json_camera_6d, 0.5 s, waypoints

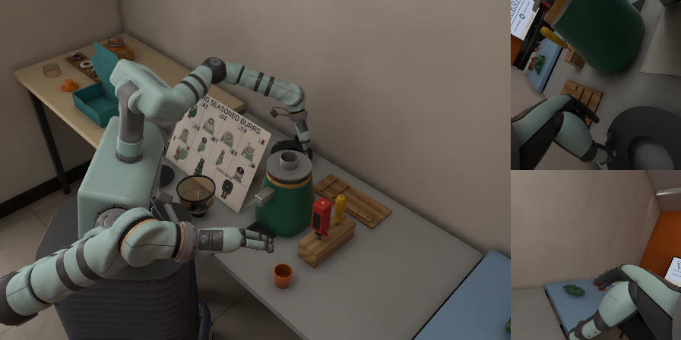R -17 135 864, 43 31 85, 90 -12 -42, 75, tips 13 -5 105, 18 83 106, 3 84 106. L 169 -83 1765, 4 56 83, -43 -74 52, 28, tips 13 -10 105, 13 -65 105, 5 -37 61. Base. Camera 1193, 1 -76 -66
{"right": {"position": [-0.017, 0.135, 0.864], "rotation": [0.029, -0.945, 0.326, 0.901, -0.116, -0.418], "gripper": 0.075, "thumb": [0.013, -0.005, 0.105], "index": [0.018, 0.083, 0.106], "middle": [0.003, 0.084, 0.106]}, "left": {"position": [0.169, -0.083, 1.765], "rotation": [-0.903, 0.375, -0.208, -0.427, -0.737, 0.525], "gripper": 0.028, "thumb": [0.013, -0.010, 0.105], "index": [0.013, -0.065, 0.105], "middle": [0.005, -0.037, 0.061]}, "base": [0.000, 0.000, 0.000]}

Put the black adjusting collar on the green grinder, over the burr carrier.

{"right": {"position": [-0.017, 0.135, 0.864], "rotation": [0.029, -0.945, 0.325, 0.901, -0.117, -0.418], "gripper": 0.075, "thumb": [0.013, -0.005, 0.105], "index": [0.018, 0.083, 0.106], "middle": [0.003, 0.084, 0.106]}, "left": {"position": [0.194, -0.081, 1.771], "rotation": [-0.689, 0.487, -0.537, -0.664, -0.720, 0.201], "gripper": 0.030, "thumb": [0.013, -0.010, 0.105], "index": [0.013, -0.069, 0.106], "middle": [0.005, -0.037, 0.062]}, "base": [0.000, 0.000, 0.000]}
